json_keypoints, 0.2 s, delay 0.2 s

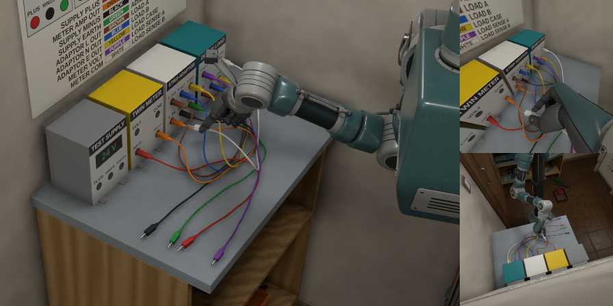R 469 -332 125, 54 13 -83, -9 -97 -21, 0, tips 16 36 125, 16 56 126, 6 45 63, -10 43 56, -22 42 51. Base. Camera 216 921 1104, 12 -76 -63, -98 -20 6
{"arm": {"points": [404.2, -347.7, 224.6, 470.0, -322.6, 126.9, 468.1, -342.1, 122.7], "thumb": [15.5, 35.7, 124.8], "index": [15.9, 55.9, 126.2], "middle": [6.2, 44.8, 62.7], "ring": [-9.9, 42.8, 55.8], "little": [-21.9, 41.7, 50.7]}, "base": [0.0, 0.0, 0.000]}

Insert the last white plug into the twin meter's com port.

{"arm": {"points": [462.3, -348.9, 207.5, 529.0, -350.9, 107.3, 522.4, -369.7, 105.2], "thumb": [17.5, 51.7, 119.8], "index": [18.9, 39.9, 120.2], "middle": [6.2, 44.8, 62.6], "ring": [-10.1, 43.0, 55.7], "little": [-21.6, 41.6, 50.7]}}
